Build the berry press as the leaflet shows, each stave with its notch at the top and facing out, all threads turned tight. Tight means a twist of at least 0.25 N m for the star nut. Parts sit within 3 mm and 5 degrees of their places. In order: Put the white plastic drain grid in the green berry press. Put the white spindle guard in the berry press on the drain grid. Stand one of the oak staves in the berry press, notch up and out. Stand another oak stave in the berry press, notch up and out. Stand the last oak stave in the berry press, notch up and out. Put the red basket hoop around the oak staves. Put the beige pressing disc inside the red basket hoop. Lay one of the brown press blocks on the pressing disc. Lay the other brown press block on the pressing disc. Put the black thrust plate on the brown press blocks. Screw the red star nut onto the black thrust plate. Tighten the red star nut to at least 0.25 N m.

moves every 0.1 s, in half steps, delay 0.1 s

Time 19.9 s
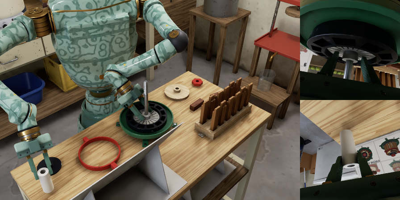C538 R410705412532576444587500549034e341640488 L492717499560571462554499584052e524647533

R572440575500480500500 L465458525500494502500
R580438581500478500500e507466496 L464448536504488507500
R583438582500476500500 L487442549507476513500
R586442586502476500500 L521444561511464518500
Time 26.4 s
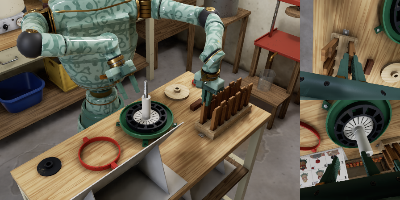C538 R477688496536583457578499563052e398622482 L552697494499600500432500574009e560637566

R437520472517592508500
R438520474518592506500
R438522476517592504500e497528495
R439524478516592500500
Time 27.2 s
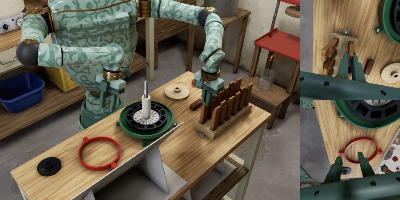C538 R452697486481594473580500440038e396630480 L552697494500600500432500574009e560637566

R449524478511590485500e430556491
R451526477509590485500e431556497
R453524479504590484500
R455526478502588483500
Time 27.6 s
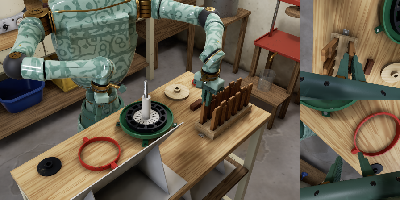C538 R442703481480598495526500403038e383641478 L552697494500600500432500574009e560637566

R457526476500588484500
R459528475496590484500
R464530478494588485500
R476530485492576485500
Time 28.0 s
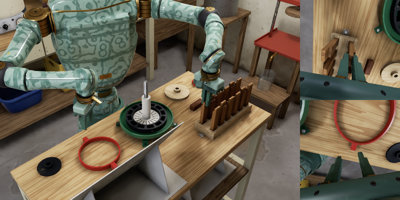C538 R433709476492600503462500408038e367652481 L552697494500600500432500574009e560637566

R487532491491562490500
R495536495494542493500
R500536498497524497500
R500522500498510499500
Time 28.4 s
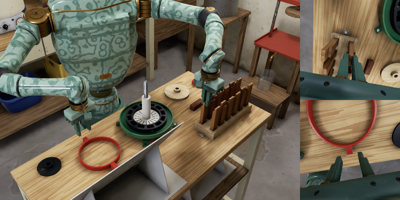C538 R431716473500600501429500430038e359660485 L552697494499600500432500574009e560637566

hold
hold
hold
L500478502
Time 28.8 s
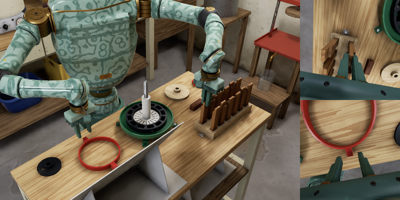C538 R431718474500600500427500432038e359662485 L552697494500600500432500574009e560637566

L500458502500498500500
L498446500500494500500
L492448500500486500500
L471450499500472500500
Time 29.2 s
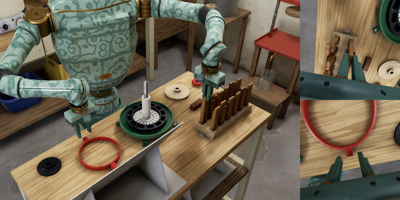C538 R431718474500600500427500432038e359662485 L551689494500600500430500571009e560634566

L446452497502460500500
L414450495502446500500
L393444492500434500500
L382442491500428502500
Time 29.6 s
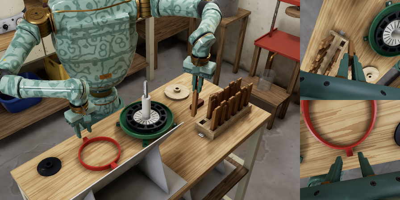C538 R431718473500600500427500431038e359662485 L538679493500600500411500545009e558626564

L380444491500428502500
L378446492500430502500
L378446492500430500500
L378444492500428500500
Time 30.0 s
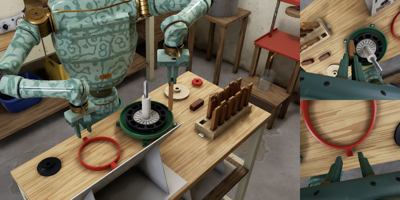C538 R431718473500600500427500431038e359662485 L513668491500600501400500494009e549613556

L378446492500430500500
L385450492499434502500
L397456493499440502500
L422466495498454500500
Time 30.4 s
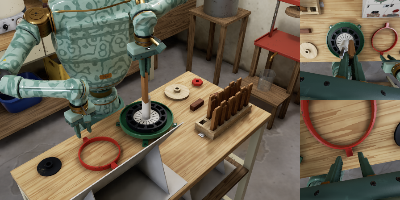C538 R431718473500600500427500431038e359662485 L489657489500600501415501447009e532599548

L448478497500470500500
L475488498500484502500
hold
hold
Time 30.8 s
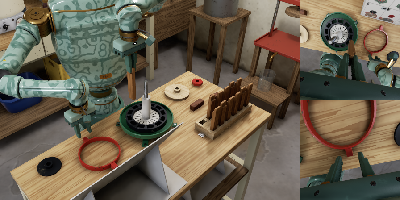C538 R431718473500600500427500431038e359662485 L480653488500600501427501431009e522593546

hold
L499518502498502499500
L499542502
L500574502
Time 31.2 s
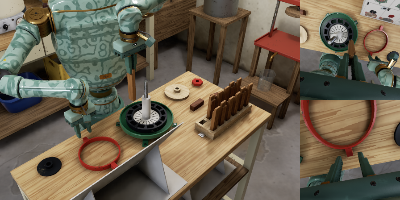C538 R431718474500600500427500431038e359662485 L479656488500600500427500432009e522593546

L502594500
L500602502
L500596502
L500574502
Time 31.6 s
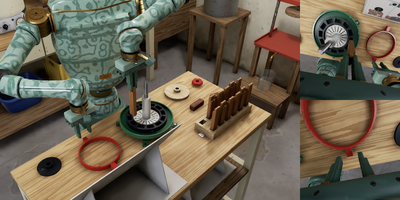C538 R431718473500600500427500431038e359662485 L480675488500600500427501432009e525602542

L499550502
L498534500
L500530500
L500530502
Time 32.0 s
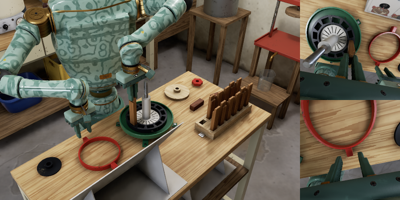C538 R431718473500600500427500431038e359662485 L479686488500600500426500432009e526608539

L500528502
L500518502
hold
hold
